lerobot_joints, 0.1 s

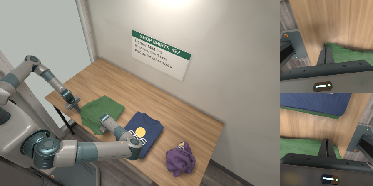R joints 60 42 -99 115 -128 68 -11, 478 -169 18, 10 10 -99, -99 -3 -11, 5. L joints 79 38 -126 117 -129 53 7, 466 184 16, 11 -9 -99, 99 3 10, 4. Torso joints 887. Base. Camera 92 -705 1319, 53 34 -78, 57 -82 4
{"right_j1.pos": 60.5, "right_j2.pos": 42.3, "right_j3.pos": -99.0, "right_j4.pos": 115.3, "right_j5.pos": -128.4, "right_j6.pos": 68.1, "right_j7.pos": -11.1, "right_grip.pos": 4, "left_j1.pos": 78.9, "left_j2.pos": 38.4, "left_j3.pos": -125.8, "left_j4.pos": 117.3, "left_j5.pos": -129.1, "left_j6.pos": 53.4, "left_j7.pos": 6.6, "left_grip.pos": 3, "t1.pos": 886.9, "forward.pos": 0.0, "left.pos": 0.0, "turn_left.pos": 0.0}

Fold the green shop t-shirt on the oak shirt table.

{"right_j1.pos": 60.9, "right_j2.pos": 42.2, "right_j3.pos": -98.9, "right_j4.pos": 115.5, "right_j5.pos": -128.1, "right_j6.pos": 68.9, "right_j7.pos": -10.9, "right_grip.pos": 0, "left_j1.pos": 79.7, "left_j2.pos": 38.6, "left_j3.pos": -125.7, "left_j4.pos": 117.6, "left_j5.pos": -128.3, "left_j6.pos": 53.6, "left_j7.pos": 6.2, "left_grip.pos": 4, "t1.pos": 886.7, "forward.pos": 0.0, "left.pos": -0.1, "turn_left.pos": 0.0}
